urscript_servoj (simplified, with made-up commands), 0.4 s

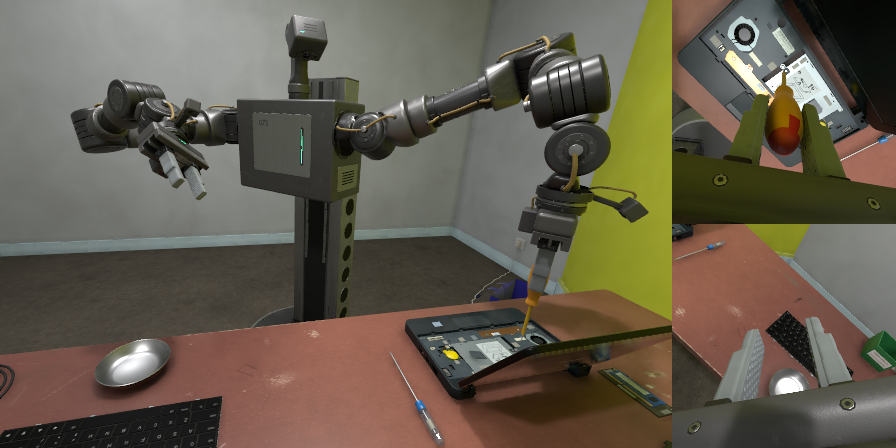R joints 86 15 -71 110 -48 -21 -116, 522 133 274, 33 83 -46, 82 0 57, 36. L joints 18 116 -35 105 -69 21 1, 274 667 159, 0 0 -100, 100 -9 0, 27. Torso joints 570. Camera 835 606 389, -82 -48 -32, -52 85 5
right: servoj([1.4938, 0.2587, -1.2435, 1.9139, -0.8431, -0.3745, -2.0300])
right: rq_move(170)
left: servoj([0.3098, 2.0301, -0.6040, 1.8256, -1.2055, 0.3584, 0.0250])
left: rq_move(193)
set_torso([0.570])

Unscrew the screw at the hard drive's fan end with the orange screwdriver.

right: servoj([1.4949, 0.2585, -1.2428, 1.9135, -0.8441, -0.3736, -2.0290])
left: servoj([0.3130, 2.0287, -0.5995, 1.8275, -1.2134, 0.3557, 0.8959])
left: rq_move(255)
